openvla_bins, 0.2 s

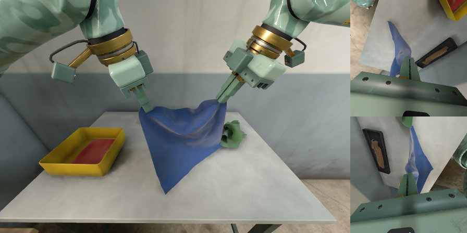R 127 -52 314, -32 63 71, 27 78 -57, 2. L -71 -27 291, 22 64 74, -44 -61 66, 2. Base. Head 0 32. Camera 1245, 0 -85 -52

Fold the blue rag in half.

125 126 116 127 135 138 5 122 122 120 134 141 143 0 128 128 128 128 128
